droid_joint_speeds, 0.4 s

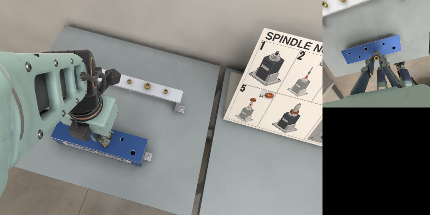R joints -8 25 19 120 -13 37 22, 402 171 133, 0 0 -100, 24 -97 0, 16. Torso joints 382. Base. Camera 299 -10 703, 39 15 -91, 49 -87 7

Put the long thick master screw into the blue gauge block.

[-0.02, 0.06, -0.03, 0.01, -0.03, -0.06, 0.02, 1.00, 0.000, 0.000, 0.000, 0.000]
